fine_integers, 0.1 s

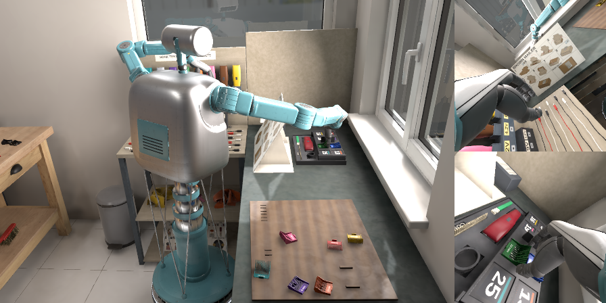R 608 -428 74, 3 3 -100, 86 51 5, 31, tips 15 15 125, 15 79 125, 6 43 74. L 372 160 353, 0 0 -100, -58 82 0, 30, tips 15 -24 125, 21 -69 125, 4 -69 125. Base. Camera -1046 -1088 878, 71 56 -44, 60 -80 -5
60776,-42793,7413,15418,27232,716,3145,1494,1477,12452,1504,7899,12550,624,4345,7400,37155,15957,35281,-9520,29920,-35,2965,1504,-2450,12454,2112,-6937,12529,381,-6893,12503,0,0,0

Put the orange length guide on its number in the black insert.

60839,-42826,8813,15418,27233,716,3274,1497,1316,12453,1506,8061,12551,625,4335,7377,37154,15957,35280,-9520,29921,-34,2989,1516,-2383,12462,2108,-6875,12529,383,-6900,12499,-24,-8,-1
